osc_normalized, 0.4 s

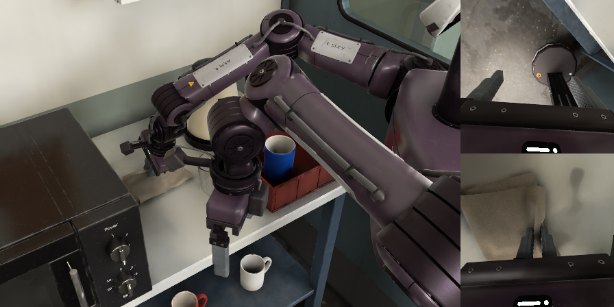R 669 -232 20, 37 -23 -90, 61 -67 42, 11. L 369 181 292, -1 0 -100, -13 -99 0, 110. Camera 288 661 866, 14 -76 -64, -98 -19 1

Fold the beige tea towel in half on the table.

[-0.021, 0.019, -0.015, 0.000, 0.000, 0.000, 0.90, 0.000, 0.000, 0.000, 0.000, 0.000, 0.000, -1.00]
